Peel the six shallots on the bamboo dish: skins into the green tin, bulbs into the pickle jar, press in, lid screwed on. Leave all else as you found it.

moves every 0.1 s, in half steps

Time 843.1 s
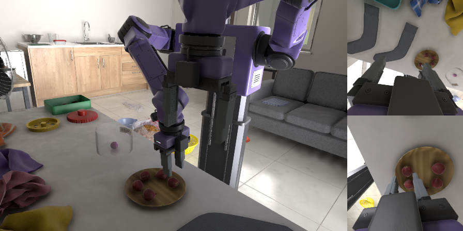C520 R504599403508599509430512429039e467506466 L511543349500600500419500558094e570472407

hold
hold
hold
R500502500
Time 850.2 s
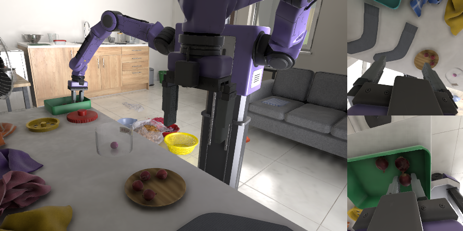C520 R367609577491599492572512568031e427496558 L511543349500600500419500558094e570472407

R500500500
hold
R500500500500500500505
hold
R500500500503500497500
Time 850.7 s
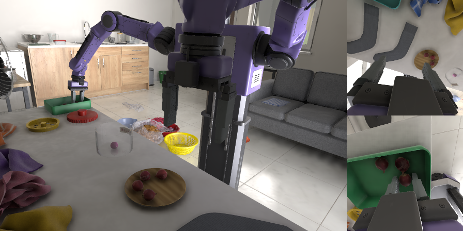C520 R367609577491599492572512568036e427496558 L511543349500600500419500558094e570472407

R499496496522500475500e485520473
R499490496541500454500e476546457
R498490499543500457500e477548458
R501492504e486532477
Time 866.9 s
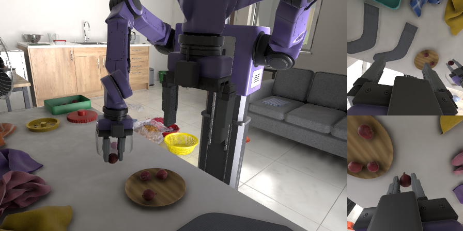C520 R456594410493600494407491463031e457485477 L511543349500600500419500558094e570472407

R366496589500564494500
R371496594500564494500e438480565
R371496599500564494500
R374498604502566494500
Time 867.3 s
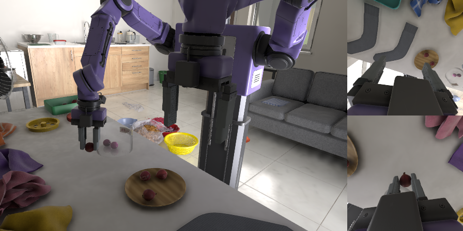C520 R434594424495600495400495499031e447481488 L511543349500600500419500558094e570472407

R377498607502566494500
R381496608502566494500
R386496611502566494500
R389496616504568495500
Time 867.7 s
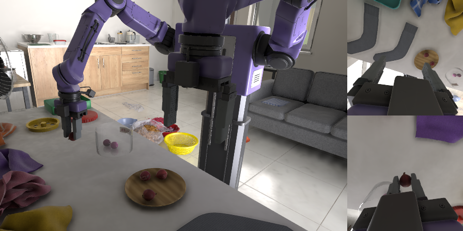C520 R414593442498600497407499536031e439479499 L511543349500600500419500558094e570472407

R393498622504568495500e464498569
R399496626504568495500e468500570
R404496629503568497500e470502570
R408496631505568497500
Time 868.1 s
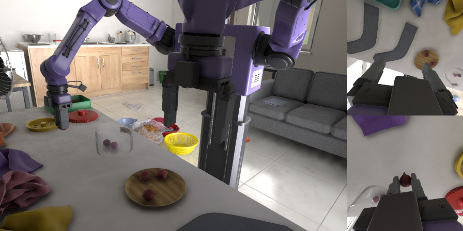C520 R397593463500600499428501569031e434479511 L511543349500600500419500558094e570472407

R411496634505568497500
R416496637505568497500
R421496641505568497500
R428496645507566498500
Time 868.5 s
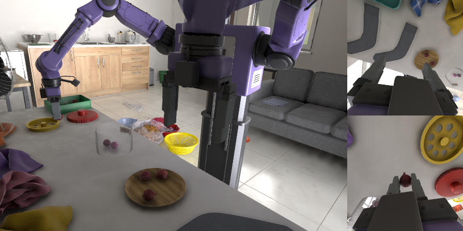C520 R382592485502600501460500592031e430480521 L511543349500600500419500558094e570472407

R436498648507566498500
R440498649507566498500e489512557
R441498649506566500500e487516557
R443496652508566500500e487520555
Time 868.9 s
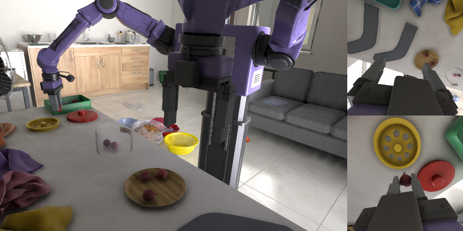C520 R372592509504600503497497600031e428481531 L511543349500600500419500558094e570472407

R443496652508566500500
R449496654508566500500
R455498654508564500500
R463500656508562500500
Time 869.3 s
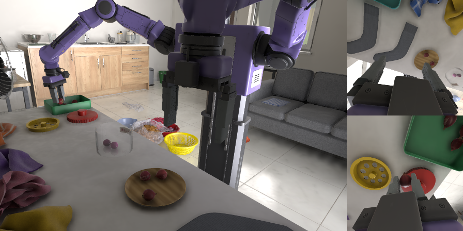C520 R363591535506600505534493594031e426486539 L511543349500600500419500558094e570472407

R468500658508562500500
R472512652508558500500
R475536641508554500500
R482562612508542500500
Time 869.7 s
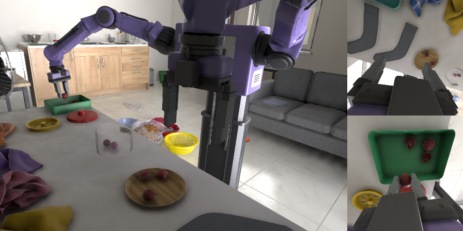C520 R358593560509599507564489576031e424495547 L511543349500600500419500558094e570472407

R490584568506526502500
R494584532
R498570508
R499546502
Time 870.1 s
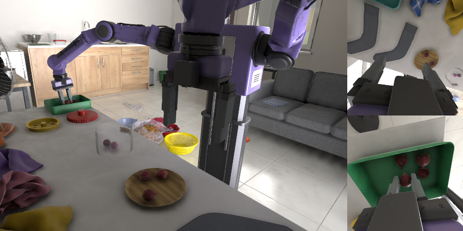C520 R356606569509599508572487568031e422509549 L511543349500600500419500558094e570472407

R500524500
hold
hold
hold
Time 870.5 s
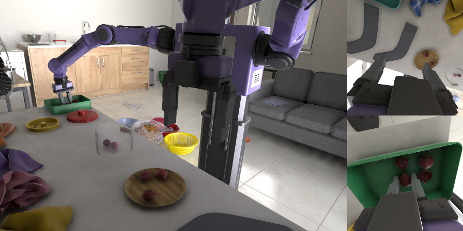C520 R356609569509599509572488568031e422511549 L511543349500600500419500558094e570472407

R501502498500500500505
hold
R501500498497500503500
R498496499485500514500
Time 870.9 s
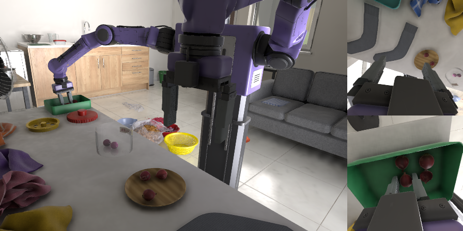C520 R356609569508599508572488568036e422511549 L511543349500600500419500558094e570472407

R500492500473500527500e517442541
R502490501463500539500e524430551
R504492501466500536500e523444542
hold
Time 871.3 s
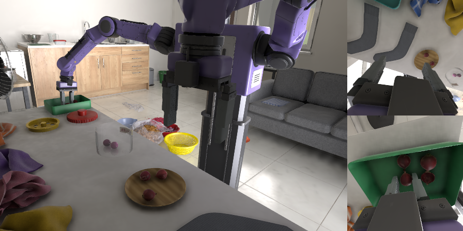C520 R356608569491599491572513568036e425502556 L511543349500600500419500558094e570472407

R501498502
hold
hold
hold
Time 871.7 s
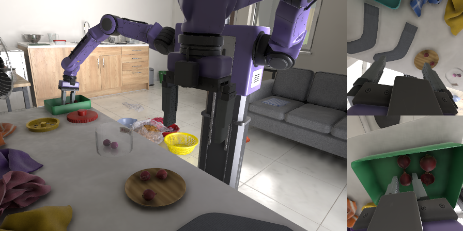C520 R356608569487598487571518568036e426500558 L511543349500600500419500558094e570472407

hold
hold
hold
hold
hold
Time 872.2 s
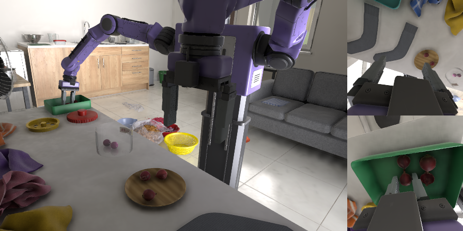C520 R356608569487598487571518568036e426500558 L511543349500600500419500558094e570472407

R502498501
hold
hold
hold
R500500500499500502497
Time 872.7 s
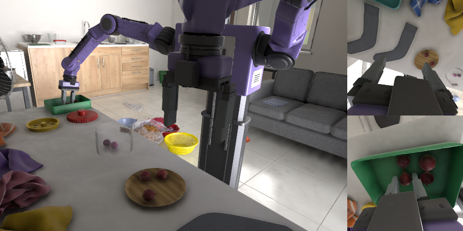C520 R357608569487598487571518568036e426500558 L511543349500600500419500558094e570472407

hold
R500500500500500500497
hold
hold
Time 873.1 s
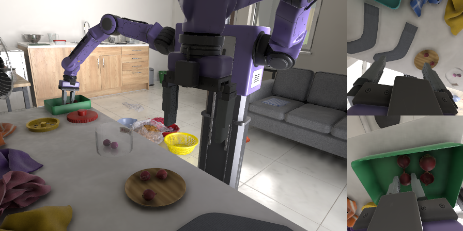C520 R357608569487598487571518568030e426500558 L511543349500600500419500558094e570472407

hold
hold
hold
R500494500
R502474501
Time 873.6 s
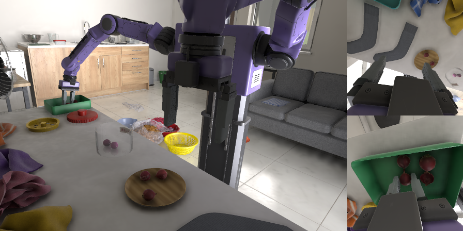C520 R357607569487598487571518568030e426500558 L511543349500600500419500558094e570472407

R509452505
R532452525
R555468544
R562506550e515472513
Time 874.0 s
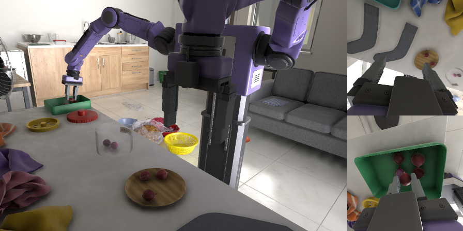C520 R362601573487598487571518568030e428493558 L511543349500600500419500558094e570472407

R550534541e505500512
R530540524
hold
R503508503
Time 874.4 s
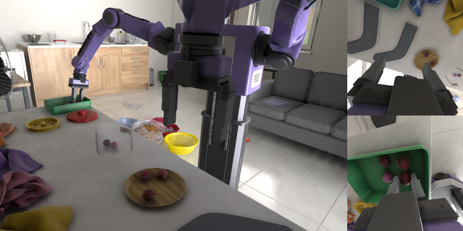C520 R367606577487598487571518568030e429493560 L510543350500600500419500558094e570472407

hold
hold
hold
R500500500500500500506
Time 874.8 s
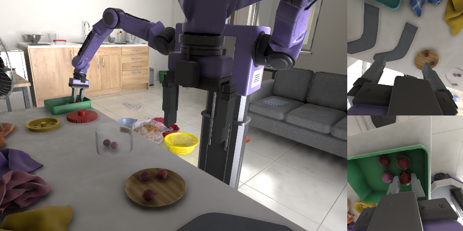C520 R367606577487598487571518568030e429493560 L511543349500600500419500558094e570472407

hold
hold
hold
R494490494
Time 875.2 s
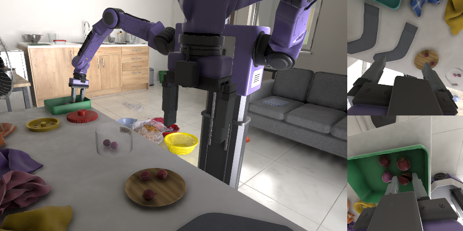C520 R367606577487598487571518568036e429493560 L511543349500600500419500558094e570472407

R484476485
R465470470
R450478453
R447502448
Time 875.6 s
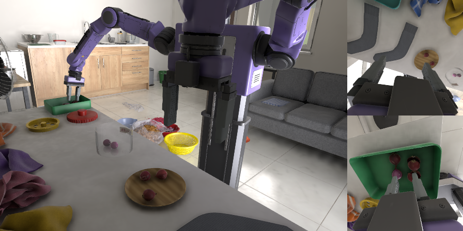C520 R361602572487598487571518568036e428492557 L511543349500600500419500558094e570472407

R458532460
R475544478
hold
R497514497
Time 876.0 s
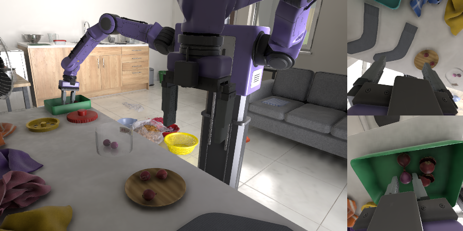C520 R357608568487598487571518568036e426499556 L511543350500600500419500558094e570472407

hold
hold
R500500500
R499500502500500500497
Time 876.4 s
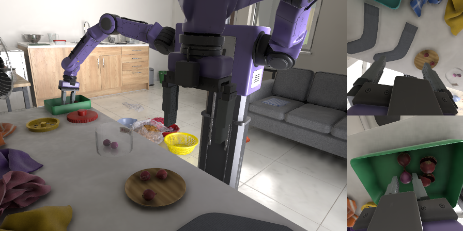C520 R357608568487598487571518568035e426500556 L511543349500600500419500558094e570472407

R499500502500500500496
hold
R500498500499500502497
hold
